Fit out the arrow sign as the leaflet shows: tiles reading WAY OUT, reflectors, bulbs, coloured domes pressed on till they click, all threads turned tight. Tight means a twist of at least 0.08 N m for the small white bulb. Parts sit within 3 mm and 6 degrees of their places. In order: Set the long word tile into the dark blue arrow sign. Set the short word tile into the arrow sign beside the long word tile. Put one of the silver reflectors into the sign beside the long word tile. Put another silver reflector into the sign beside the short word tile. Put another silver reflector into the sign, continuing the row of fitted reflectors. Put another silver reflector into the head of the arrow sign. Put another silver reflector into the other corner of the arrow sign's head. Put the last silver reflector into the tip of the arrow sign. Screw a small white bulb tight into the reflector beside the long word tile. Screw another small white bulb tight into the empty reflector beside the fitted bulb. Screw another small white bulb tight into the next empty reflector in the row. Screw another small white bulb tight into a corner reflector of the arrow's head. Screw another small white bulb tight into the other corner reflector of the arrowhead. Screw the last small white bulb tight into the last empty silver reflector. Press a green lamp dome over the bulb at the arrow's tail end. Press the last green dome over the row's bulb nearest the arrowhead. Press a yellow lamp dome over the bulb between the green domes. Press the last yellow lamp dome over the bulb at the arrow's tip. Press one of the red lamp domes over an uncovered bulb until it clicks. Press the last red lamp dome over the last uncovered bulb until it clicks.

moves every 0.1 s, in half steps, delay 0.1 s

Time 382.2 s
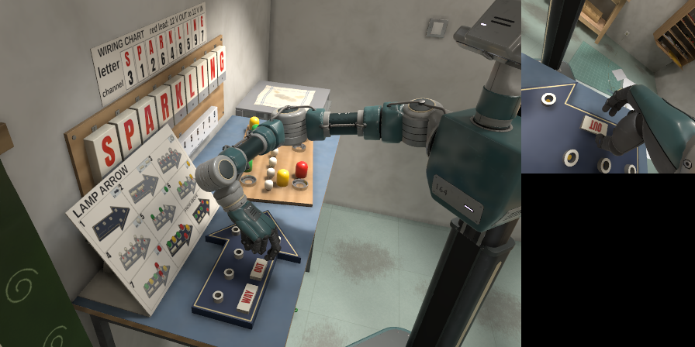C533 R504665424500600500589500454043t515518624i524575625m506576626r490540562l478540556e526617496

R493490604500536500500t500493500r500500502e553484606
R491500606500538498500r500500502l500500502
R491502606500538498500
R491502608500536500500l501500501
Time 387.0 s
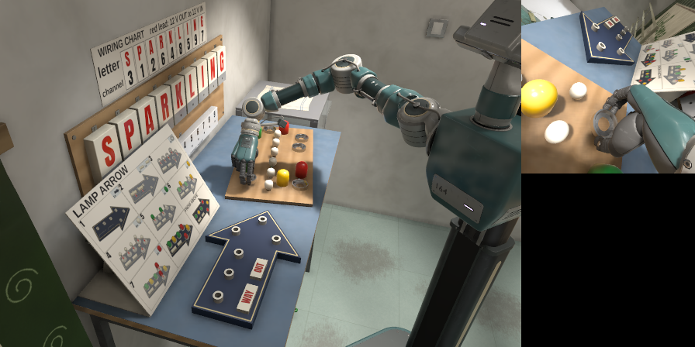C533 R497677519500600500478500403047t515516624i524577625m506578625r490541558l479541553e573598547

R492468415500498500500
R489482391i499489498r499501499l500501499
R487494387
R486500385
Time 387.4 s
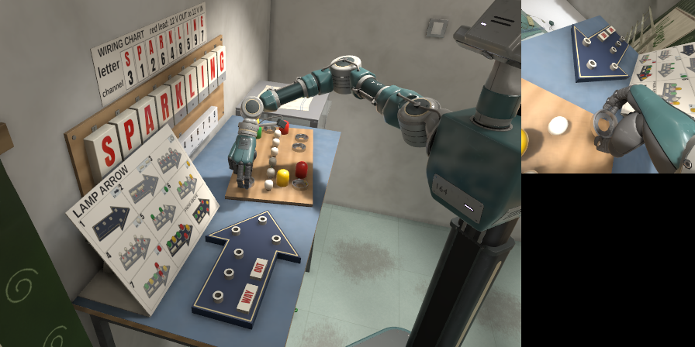C533 R495672502500600500479500402047t515516624i524577625m506578625r490542556l478542551e572599547

R486500385498498500500
R488498385
R488498385500498500500
R490500385
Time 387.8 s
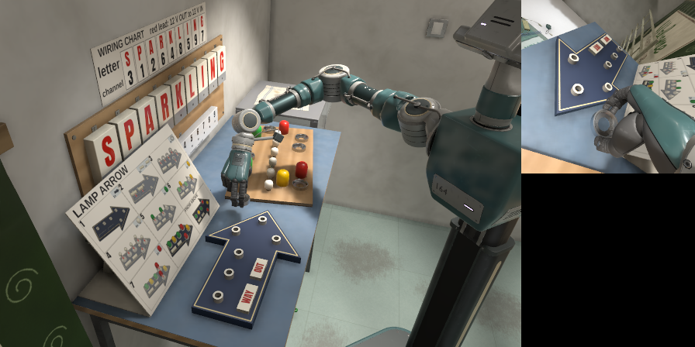C533 R492672478500600500479500402047t515515624i524577625m506578625r490542556l478542551e563604542

R490500385e443524458
R489500387500498500500
R487498387
R489500387
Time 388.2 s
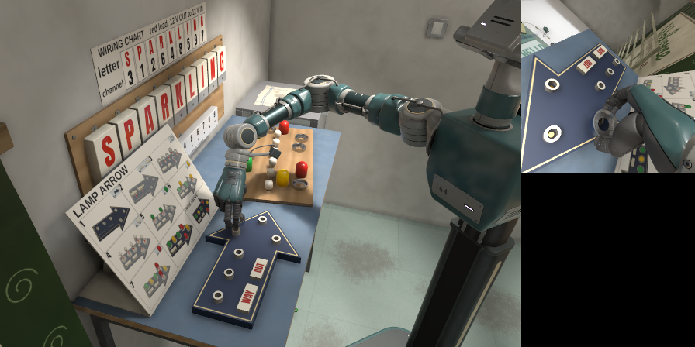C533 R489672455500600500481500402047t515515624i524577625m506578625r490542556l478542551e550610533

R490498385
R489500387500498502500
R489500387e451514431
R489500387e455508429
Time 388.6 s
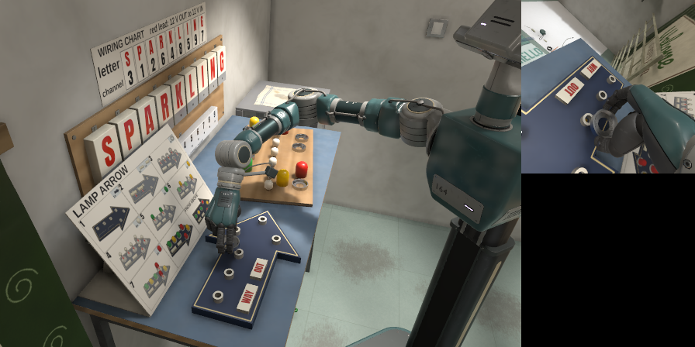C533 R486672431500600500482500402047t515516624i524577625m506578625r490542556l478542551e538615519

R491500387
R491502391500498500500
R491504399
R493512419
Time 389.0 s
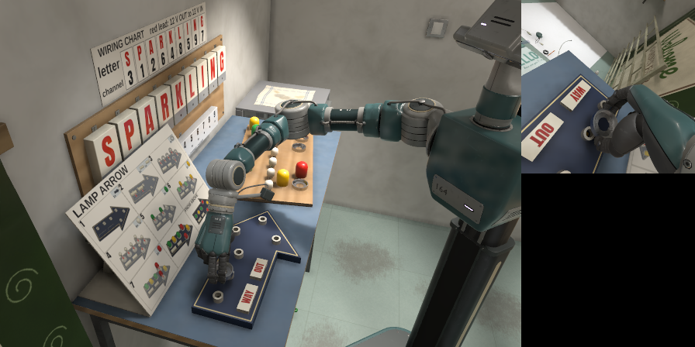C533 R483672408500600500482500402047t515516624i524577625m506578625r490542556l478542551e528617501

R498518444
R500514470
R503504488498498502500
R502500498
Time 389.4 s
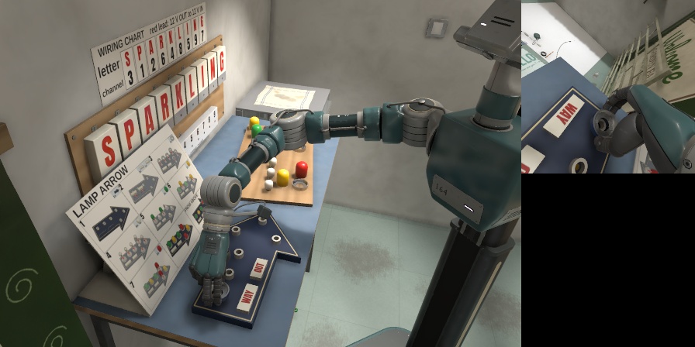C533 R482675398500600500483500402047t515516624i524577625m506578625r490542556l478542551e525620490

hold
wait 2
R504500500
R504502500
R506506498
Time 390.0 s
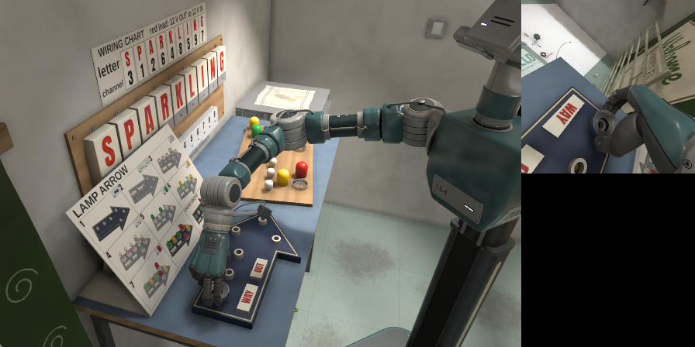C533 R482675398500600499483499401047t515516624i524577625m506578625r490542556l478542551e525620490

R506510498
R504514498
R502512498
hold
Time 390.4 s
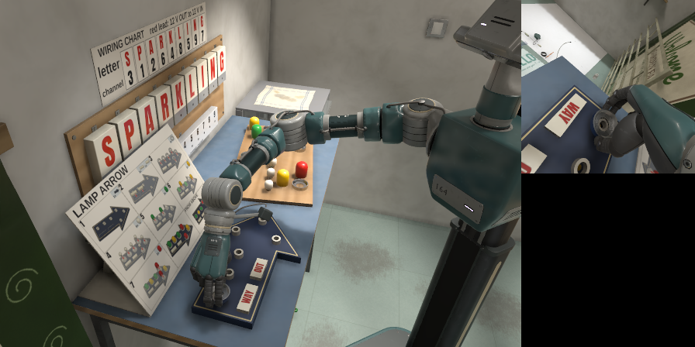C533 R482676398500600499483499401047t515516624i524577625m506578625r490542556l478542551e525621490

hold
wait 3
R504498502
hold
R504500500
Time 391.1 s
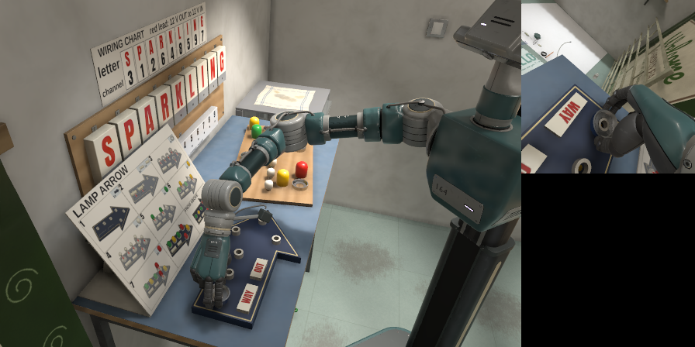C533 R482677398500600499483499401047t515516624i524577625m506578625r490542556l478542551e525621490

hold
hold
R504506500
R504512500t501516498i499492499m500492499r500501500
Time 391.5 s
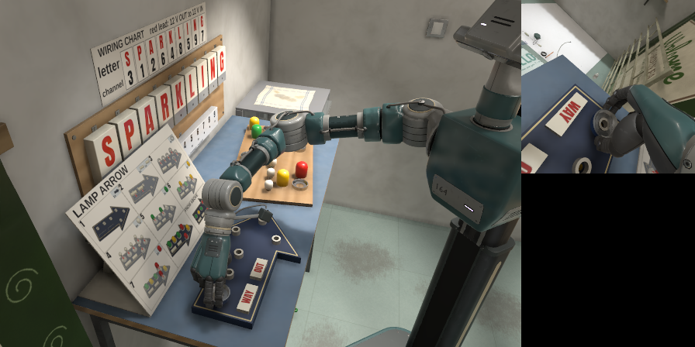C533 R483677398500600499483499401047t515516624i524577625m506578625r490542556l478542551e525621490

R504514500t500505500i500497500m500497500
R504510498t500499500i500501500m500501500r500499500
R502506498t500499500i500501500r500499500
Rt501498500i500502500m500501500
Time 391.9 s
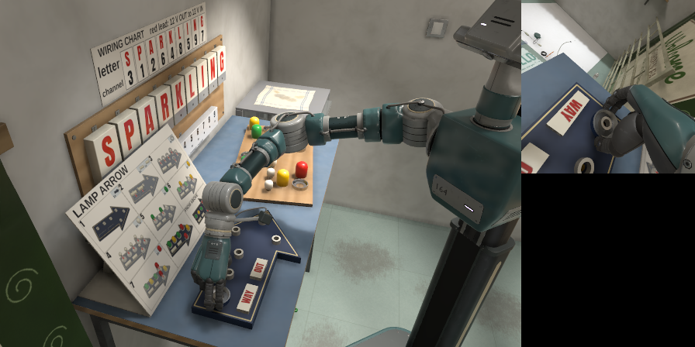C533 R483679398500600499484499401049t515514624i525578626m506579625r490542556l478542551e525622490

Rt501498500i500502500m500502500
R504496500502502500500t500495500i500506500m500506500r500500501l500499501
R504480500i499505500r500499504l500500503
R504462500500504500500m500503500l500499504e499478516
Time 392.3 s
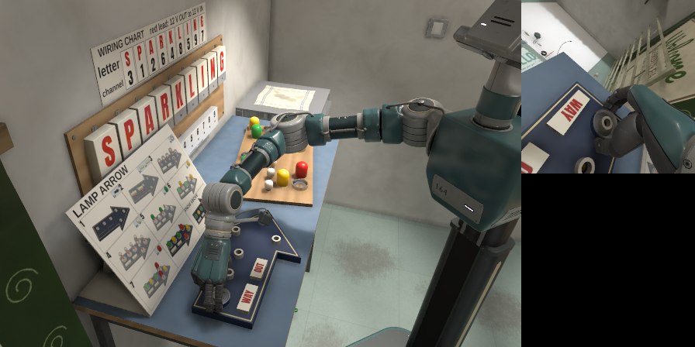C533 R483679399500600500483500401056t515511624i525582626m506582625r490541556l478542551e525622490

R503440510498508500500r500499506l501497504e502468530
R504430526500512500500t500498500i500502500m500502500r500500505l501498504
R506438557500514500500r500500504l501499503
R511456583500516500500m500501500
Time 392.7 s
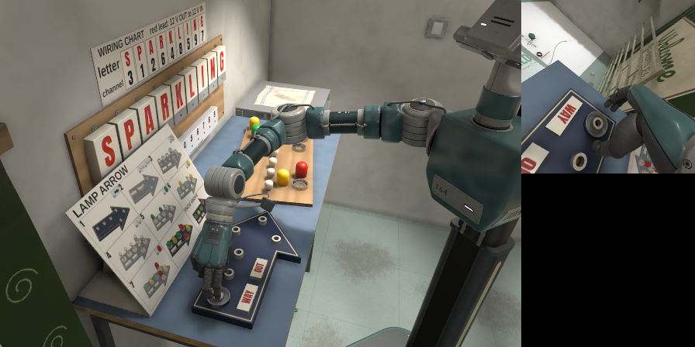C533 R483668401500600500478500403063t515508624i524585626m506586625r490540563l478539557e525616494

R509476603500516500500r500500502l500500502
R511492609500516498500
R511502609500516498500
R511502609500514500500
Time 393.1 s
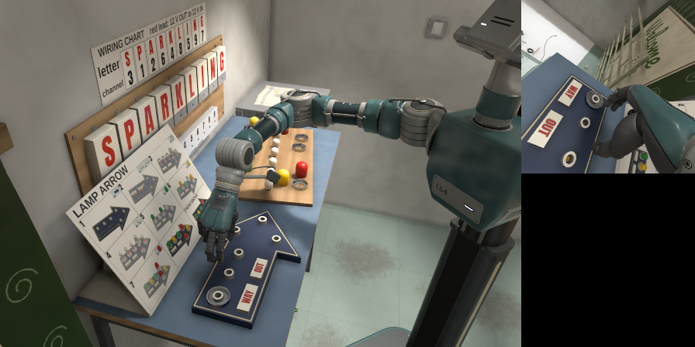C533 R484662422500600499466499406065t515507624i524587626m506587625r490540566l478539559e533612512

R511502609502514500500e565478582
R509500609502516500500
R509502607500516498500
R509502609500516498500
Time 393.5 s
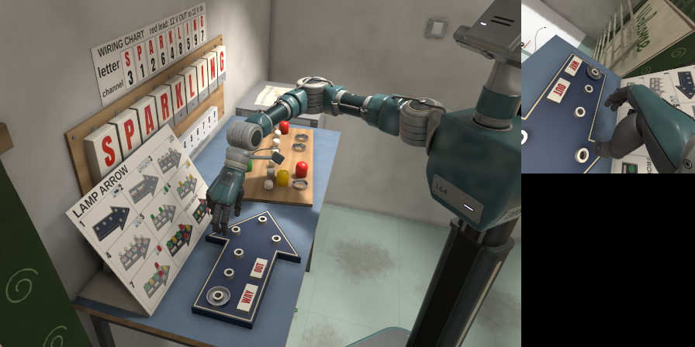C533 R486662445499600500456499410065t515507624i524587626m506587625r490540566l478539560e546609529

R509502609500516500500
R509502609500516500500
R509502607502516498500
R509502607502516498500
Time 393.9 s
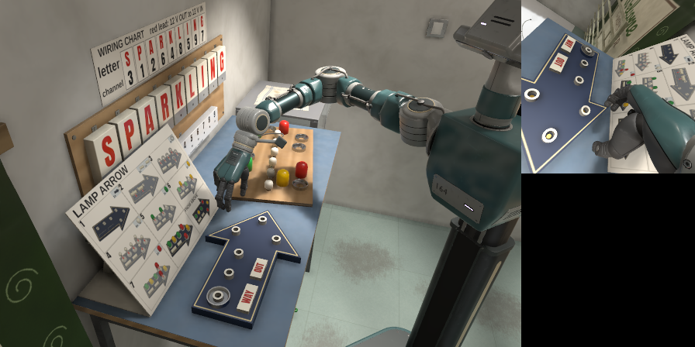C533 R488662468499600499446499416065t515507624i524587626m506587625r490540566l478539560e561604541

R509502607500514500500
R509502609500514500500
R509502609500516500500e555486522
R509502609500516500500
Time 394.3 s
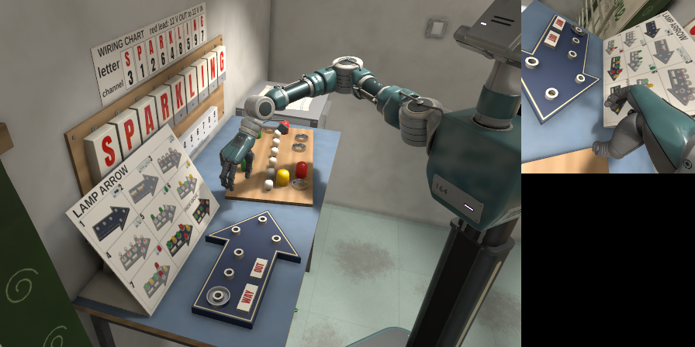C533 R490662492500600500437499422065t515507624i524587626m506587625r490540566l478539560e574599548

R509502607502516500500
R509502607502516498500
R507502607500516498500
R507502607500516500500
